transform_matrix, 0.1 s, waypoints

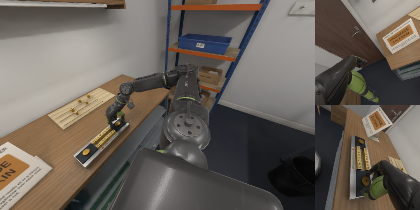R 398 -360 48, -1 -1 -100, 67 74 -2, 22, tips 15 21 124, 15 73 125, 7 44 74, -10 40 66, -21 39 59. L 349 351 344, 0 0 -100, -100 0 0, 96, tips 15 12 123, 21 -106 124, 4 -106 125, -13 -107 122, -28 -104 102. Base. Head -70 42. Camera 49 -79 537, 25 -70 -67, -94 -34 0
right matrix: -0.740 0.673 -0.009 0.398 0.673 0.740 -0.012 -0.360 -0.001 -0.015 -1.000 0.048; gripper: 0.022; thumb: 0.015 0.021 0.124; index: 0.015 0.073 0.125; middle: 0.007 0.044 0.074; ring: -0.010 0.040 0.066; little: -0.021 0.039 0.059
left matrix: 0.000 -1.000 -0.001 0.349 -1.000 0.000 -0.001 0.351 0.001 0.001 -1.000 0.344; gripper: 0.096; thumb: 0.015 0.012 0.123; index: 0.021 -0.106 0.124; middle: 0.004 -0.106 0.125; ring: -0.013 -0.107 0.122; little: -0.028 -0.104 0.102
base: 0.000 0.000 0.000
head: -1.222 0.738

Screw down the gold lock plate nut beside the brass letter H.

right matrix: -0.987 0.163 0.003 0.399 0.163 0.987 -0.010 -0.359 -0.005 -0.009 -1.000 0.048; gripper: 0.023; thumb: 0.015 0.020 0.124; index: 0.015 0.072 0.125; middle: 0.007 0.044 0.073; ring: -0.010 0.040 0.065
head: -1.217 0.738
